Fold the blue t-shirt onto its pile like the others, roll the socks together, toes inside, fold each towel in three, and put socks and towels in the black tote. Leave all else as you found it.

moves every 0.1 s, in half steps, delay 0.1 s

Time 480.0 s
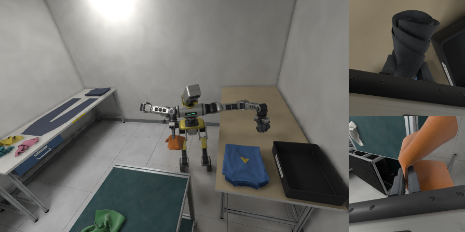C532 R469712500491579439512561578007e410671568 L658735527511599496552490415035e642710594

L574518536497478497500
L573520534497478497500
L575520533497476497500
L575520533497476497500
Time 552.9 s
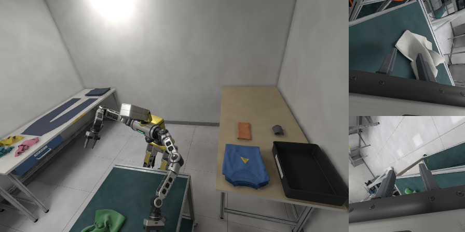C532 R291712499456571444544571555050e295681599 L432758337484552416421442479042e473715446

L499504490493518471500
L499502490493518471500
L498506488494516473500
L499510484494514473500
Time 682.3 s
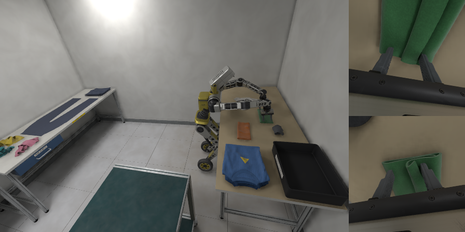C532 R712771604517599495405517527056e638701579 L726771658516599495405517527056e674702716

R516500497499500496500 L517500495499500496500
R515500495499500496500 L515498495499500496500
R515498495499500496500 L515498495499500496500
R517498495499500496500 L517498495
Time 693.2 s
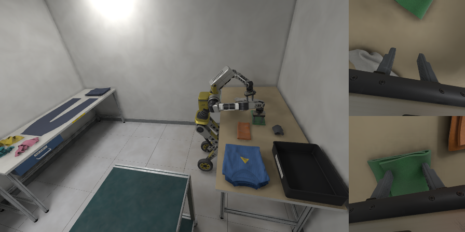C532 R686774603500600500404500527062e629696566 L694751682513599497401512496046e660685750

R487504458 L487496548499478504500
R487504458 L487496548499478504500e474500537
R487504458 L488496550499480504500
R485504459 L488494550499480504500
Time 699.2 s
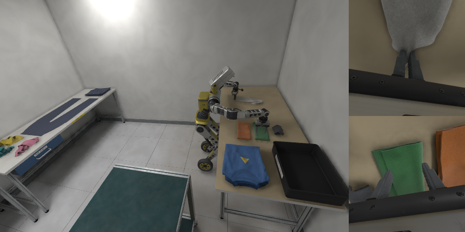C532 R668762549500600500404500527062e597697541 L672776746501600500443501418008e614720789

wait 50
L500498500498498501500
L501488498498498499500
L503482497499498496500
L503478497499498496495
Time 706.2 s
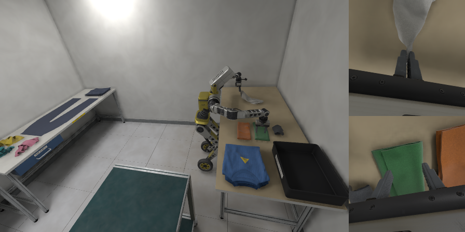C532 R668762549500600500404500527062e597697541 L684741735518598493464500407004e626711786

L518446471490480495500
L520446469488480493500
L520448469488480493500e519466486
L520448471488480495500
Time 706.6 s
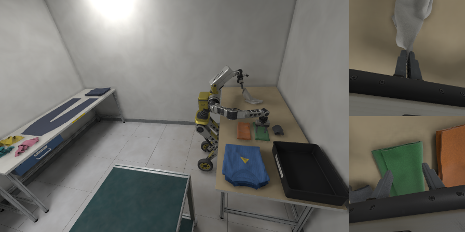C532 R668762549500600500404500527062e597697541 L688729729524596488478494403004e631706784

L520446471488478495500
L518446469488478495500
L518446471488480495500
L520446471488480495500
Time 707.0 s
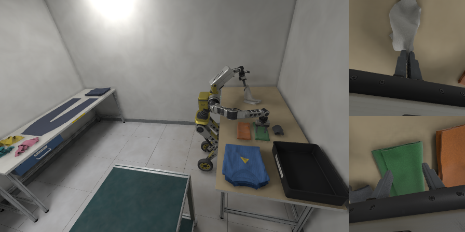C532 R668762549500600500404500527062e597697541 L693718722529594484493486401005e635699780

L520446471488480495500
L518446469488478495500
L512448465487478498500
L508452458485478500500
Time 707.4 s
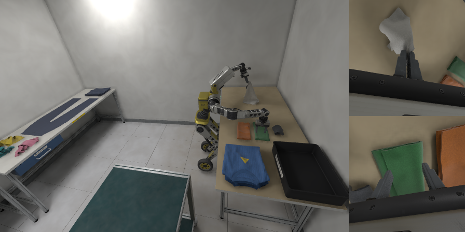C532 R668762549500600500404500527062e597697541 L697706716535592481507477403005e639692776

L505454456484480501500
L505452456484480501500e509462474
L505452456484478503500
L505452455484478503500
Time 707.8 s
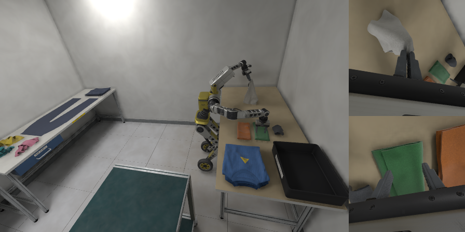C532 R668762549500600500404500527062e597697541 L698696707538590477522467408005e643684770

L505452456484478501500
L505452456484478501500
L505452456482480501500
L505452456482480503500
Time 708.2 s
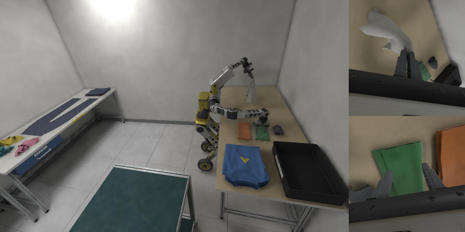C532 R668762549500600500404500527062e597697541 L700685697541587473537457418005e645677763

L505452456484478503500
L503454455484478501500
L499464456486482502500
L495476456487484504500
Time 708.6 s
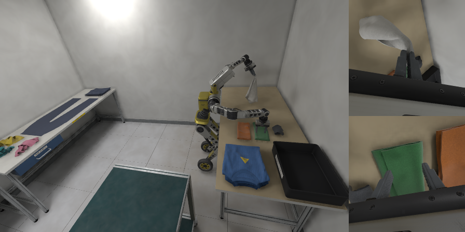C532 R668762549500600500404500527062e597697541 L701675688544584469550448430005e647671755

L492484454487484506500
L492484454487486506500
L492484454487486506500e498478471
L492484454487486506500
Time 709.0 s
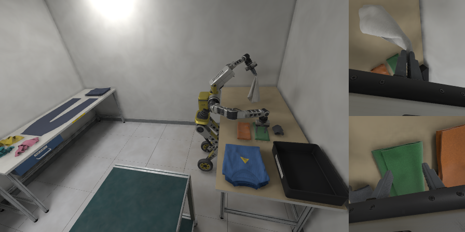C532 R668762549500600500404500527062e597697541 L699670678544583466559444441004e648666749

L490484455487486506500
L490484455487486506500
L490484455487484506500
L491484457489486505500
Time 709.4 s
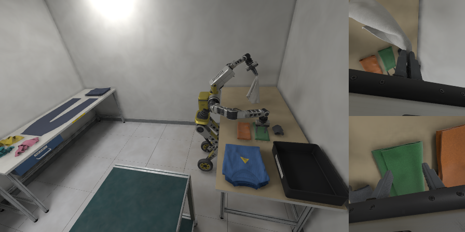C532 R668762549500600500404500527062e597697541 L698667668544582463567443453004e647662742

L494490466493490504500
L495496478495492504500
L495500485
L495500485496496501500
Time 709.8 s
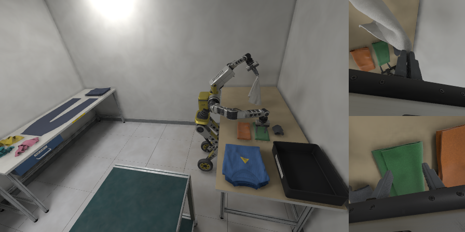C532 R668762549500600500404500527062e597697541 L696665661544581462573443463004e647660737

L495500483497494503500
L495500483497494503500
L495500483499496502500
L495500485497496503500
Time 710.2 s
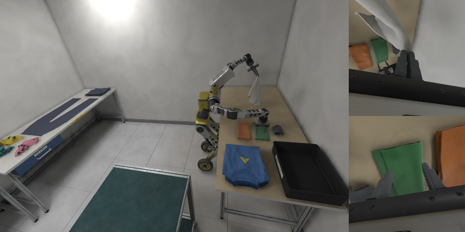C532 R668762549500600500404500527062e597697541 L695665657544581462575443466004e647659735

L497500490498496501500
hold
L500500500
hold
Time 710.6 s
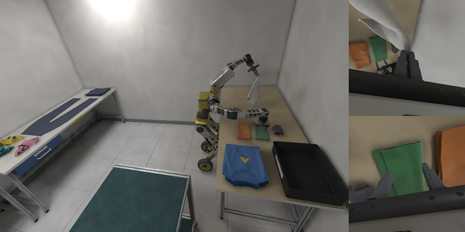C532 R668762549500600500404500527062e597697541 L694665655545581462576443468004e647658733

hold
hold
hold
hold
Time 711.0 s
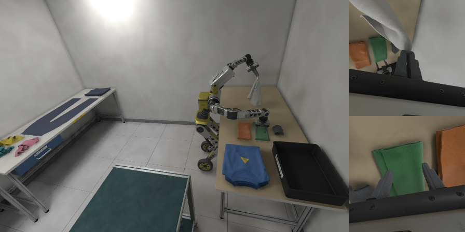C532 R668762549500600500404500527062e597697541 L695665655545581462576443468004e647658733

hold
hold
hold
hold
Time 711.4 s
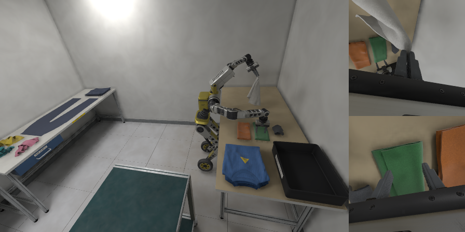C532 R668762549500600500404500527062e597697541 L695665655545581462576443468004e647658733

hold
hold
hold
hold
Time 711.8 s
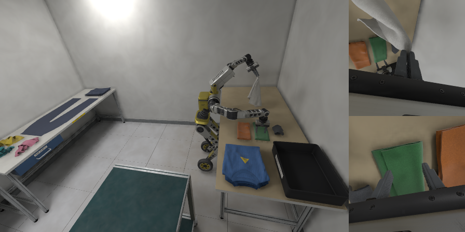C532 R668762549500600500404500527062e597697541 L695665655545581462576443468004e647658733

hold
hold
hold
hold
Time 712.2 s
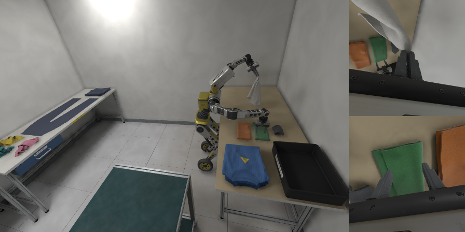C532 R668762549500600500404500527062e597697541 L695665655545581462576443468004e647658733

hold
hold
hold
hold
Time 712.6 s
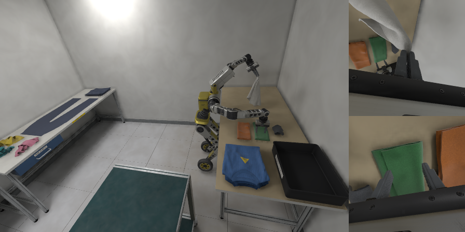C532 R668762549500600500404500527062e597697541 L695665655545581462576443468004e647658733

hold
hold
hold
hold
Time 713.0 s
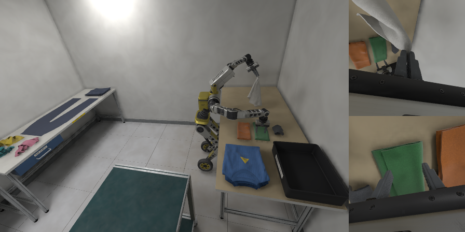C532 R668762549500600500404500527062e597697541 L695665655545581462576443468004e647658733

hold
hold
hold
hold
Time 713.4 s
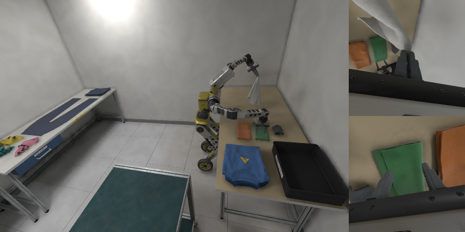C532 R668762549500600500404500527062e597697541 L695665655545581462576443468004e647658733

hold
hold
hold
hold
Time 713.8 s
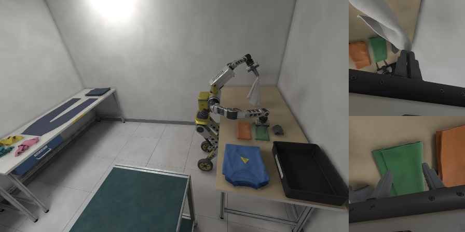C532 R668762549500600500404500527062e597697541 L695665655545581462576443468004e647658733

hold
hold
hold
hold
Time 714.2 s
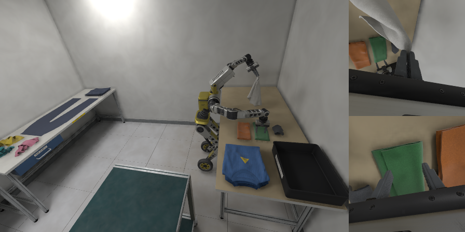C532 R668762549500600500404500527062e597697541 L695665655545581462576443468004e647658733

hold
hold
hold
hold
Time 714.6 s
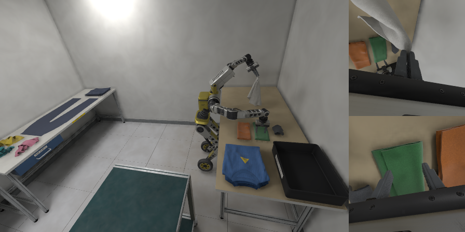C532 R668762549500600500404500527062e597697541 L695665655545581462576443468004e647658733

hold
hold
hold
hold
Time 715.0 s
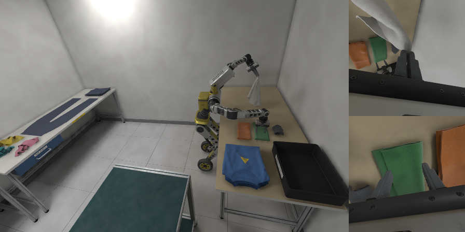C532 R668762549500600500404500527062e597697541 L695665655545581462576443468004e647658733

hold
hold
hold
hold
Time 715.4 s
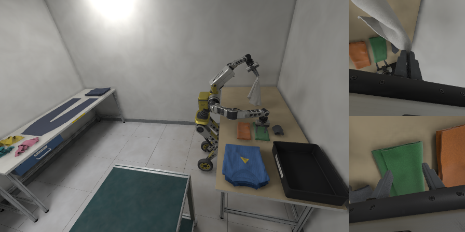C532 R668762549500600500404500527062e597697541 L695665655545581462576443468004e647658733

hold
hold
hold
hold
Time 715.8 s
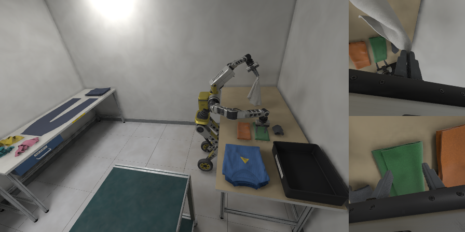C532 R668762549500600500404500527062e597697541 L695665655545581462576443468004e647658733

hold
hold
hold
hold
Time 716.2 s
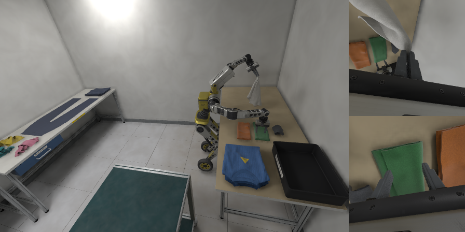C532 R668762549500600500404500527062e597697541 L695665655545581462576443468004e647658733

hold
hold
hold
hold
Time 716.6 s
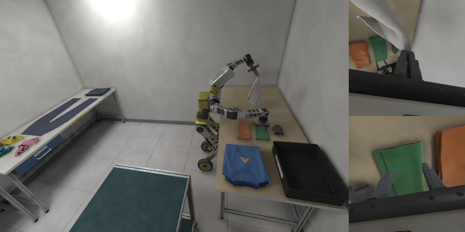C532 R668762549500600500404500527062e597697541 L695665655545581462576443468004e647658733

hold
hold
hold
hold
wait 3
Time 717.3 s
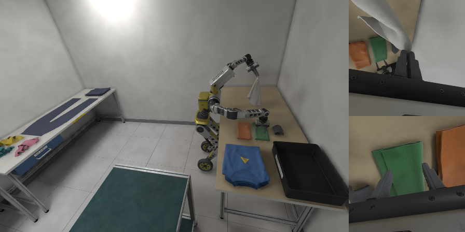C532 R668762549500600500404500527062e597697541 L695665655545581462576443468004e647658733

hold
hold
hold
hold
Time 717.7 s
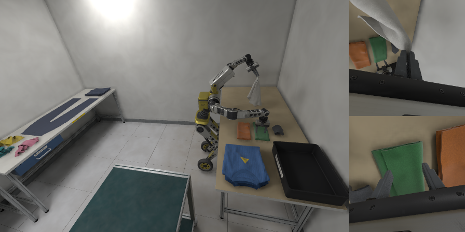C532 R668762549500600500404500527062e597697541 L695665655545581462576443468004e647658733

hold
R499496504499502498468
R496482522501510489500 L503500497499498502500
R494464542500520479500 L506500494499496502500
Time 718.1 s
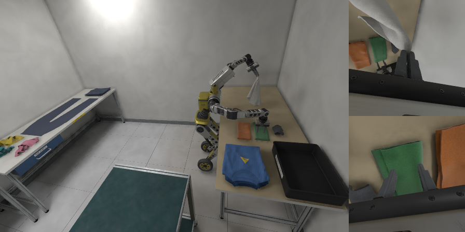C532 R668761550501600499404501529031e597697541 L695665655545581462576443469004e647658733

R492456550498524473500e455484491 L506500494499496502500
R491456551498526473500e456484493 L506500494496496501500
R491456551501526475500 L506500494496496501500
R491454551501526475500 L506498494498496501500
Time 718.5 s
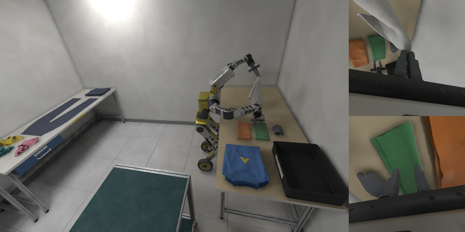C532 R666752560520598497413519545030e588694539 L696665654544581461578444472004e648659731

R491454551499524475500 L508498491499496502500
R492456550501524475500 L508500493497494503500
R497460551507524475500 L508502493496494501500
R500464554511522476500 L508500491496494501500
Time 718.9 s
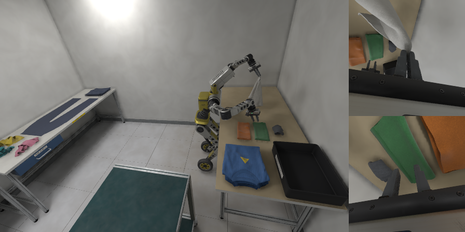C532 R664742571537592492428534560030e582693539 L698665652544581462579445475004e648658729

R502466556516520476500 L509500489497494503500
R503468558516518476500 L511500488497494503500
R502466556515520474500e500482506 L512500490496494501500
R502466556515520474500 L510500491496494501500
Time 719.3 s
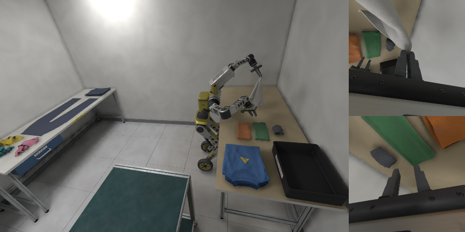C532 R664735583553585495445539574030e581692539 L700665650545581461581445480004e649658727

R502466556515520474500 L510500491494494502500
R502466556516520476500 L509500489494494502500
R502464556516520476500 L510498491497494503500
R502464556515520474500 L510498491497494503500
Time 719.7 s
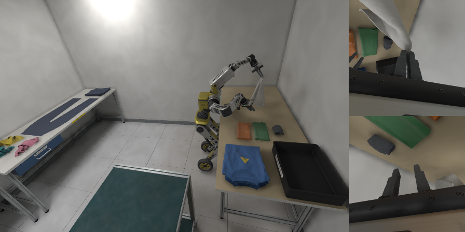C532 R665727595567574495464538585030e583687541 L702665648545580461583446485004e649659725

R502466554515518474500 L509500489496494501500
R502466556515518474500e534460529 L510500491496494501500
R508470560518516478500e541456538 L508500493497496503500
R516474564519512480500 L505500496499496502500
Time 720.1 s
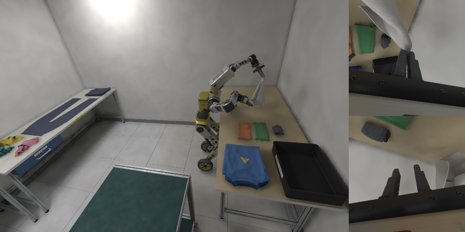C532 R665720607579561492483533593030e590680546 L704665646545580461584447489004e650659722

R518476566519510480500 L503500497498496501500
R518474566519508480500 L503500495
R518474566519508480500e552470553 L503500497498498501500
R518476566519510480500e552470559 L505500496499498502500
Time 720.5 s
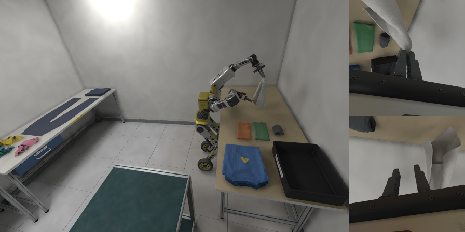C532 R669714622587550494494521597030e601672555 L705665645546580461585447491004e650659720

R519474568519510480500e553476563 L505500496499496502500
R518474566519508480500e549480564 L503500497
R517474564519508480500e545482566 L503500495498498501500
R516476560519508481500e539486565 L503500495498498501500
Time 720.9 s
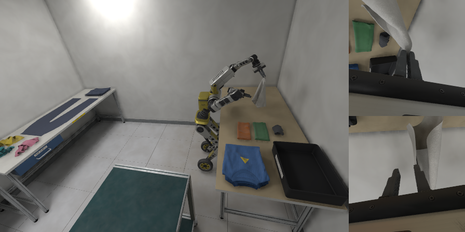C532 R673708636593537494503508600030e612667569 L706665644545580461585448493004e650659719

R510488539511504488500e524494543
R502496514
R500498500502500499500 L500498500
hold
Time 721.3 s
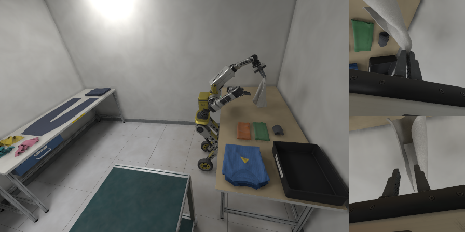C532 R674706643595531494506500600030e617665578 L706665643545580461585448494004e650659718

hold
hold
hold
hold
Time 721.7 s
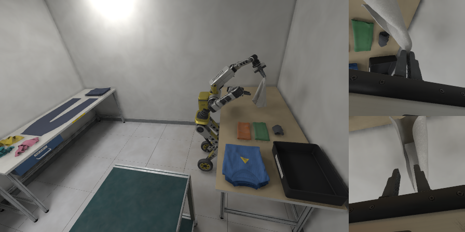C532 R674706643595531494506500600030e617665578 L706665644545580461585448494004e650659718

hold
hold
hold
hold
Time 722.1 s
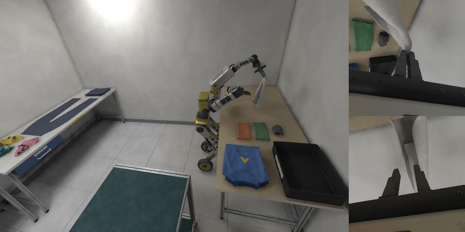C532 R674706643595531494506500600030e617665578 L706665644545580461585448494004e650659718

hold
hold
hold
hold
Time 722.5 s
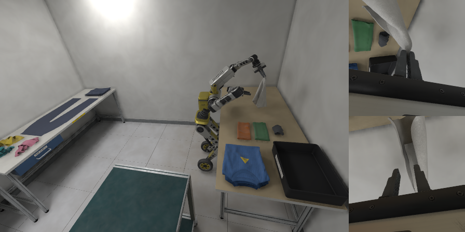C532 R674706643595531494506500600030e617665578 L706665644545580461585448494004e650659718

hold
hold
hold
hold
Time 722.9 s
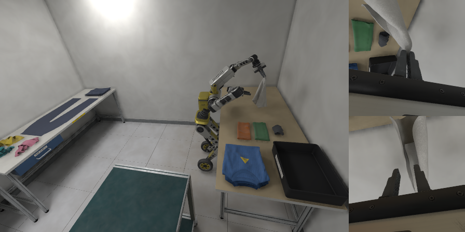C532 R674706643595531494506500600030e617665578 L706665644545580461585448494004e650659718

hold
hold
hold
hold
R515510502499498498496
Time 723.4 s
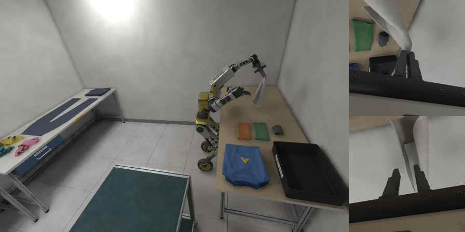C532 R674706643595531494506500600030e617665578 L706665644545580461585448494004e650659718

R531518505499494496500
R537522505499492496500
R535520506499492498500
R533518507499494498500
